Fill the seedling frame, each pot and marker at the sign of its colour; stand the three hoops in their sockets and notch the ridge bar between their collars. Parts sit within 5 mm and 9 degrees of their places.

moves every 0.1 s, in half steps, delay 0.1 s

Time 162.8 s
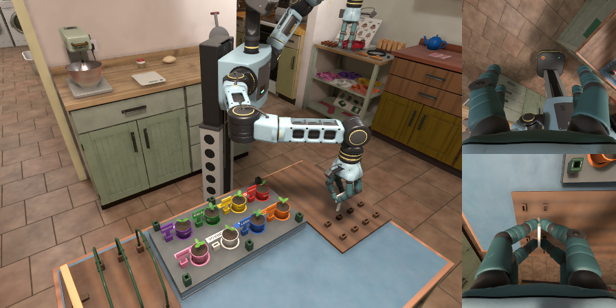C535 R581652409504600494446507584000t519493630i519508630m481507630r481492630e504601430 L623574566500600500464500407111t519566631i519434631m481434631r481566631e583545626

R356472461502500503500
R358472460504500505500
R358472460
R358472460505498504500
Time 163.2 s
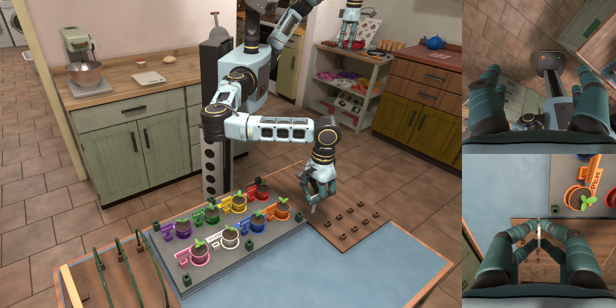C535 R559647402503600496446505584000t519493630i519508630m481507630r481492630e487600432 L623574566500600500464500407111t519566631i519434631m481434631r481566631e583545626

R356470458e409504531
R356470458e416508534
R358472460502500503500e423510536
R358474460e431510538
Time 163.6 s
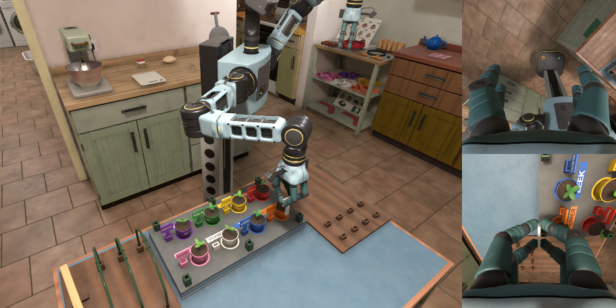C535 R540644396503600497445504583000t519493630i519508630m481507630r481492630e475601436 L623574566500600500464500407111t519566631i519434631m481434631r481566631e583545626

R356476461502500503500e439508539
R356482461e445508537
R356490461502500503500e451508535
R358506460
